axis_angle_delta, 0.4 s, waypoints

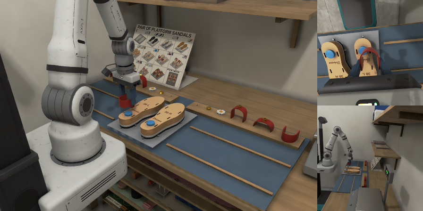R 387 104 874, 0 0 -100, 5 100 0, 50. Base. Camera -320 -633 1390, 68 56 -48, 62 -78 -3

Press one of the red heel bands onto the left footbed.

position: -2.3 -2.2 -1.4; rotation: -0.81 0.58 0.06 0.3; gripper: 4.1
base: 0.0 0.0 0.0
